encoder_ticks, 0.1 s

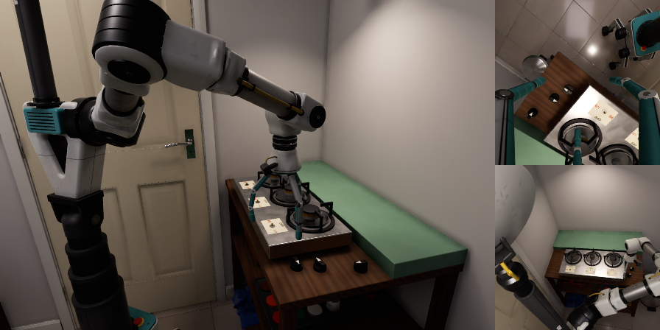R joints 56 139 -82 108 -67 65 103, 118 -634 954, 0 1 -100, 73 68 1, 147, tips 0 -80 200, 70 40 200, -69 40 200. Torso joints 330. Base. Camera -526 -797 1335, 88 36 -32, 37 -93 -3
2680,3628,1109,3275,1286,2791,3217,147,0,-80,200,70,40,200,-69,40,200,330,0,0,2048

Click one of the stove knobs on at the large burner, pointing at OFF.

2682,3565,1063,3189,1287,2760,3240,126,0,-68,200,60,34,200,-59,34,200,331,0,0,2048
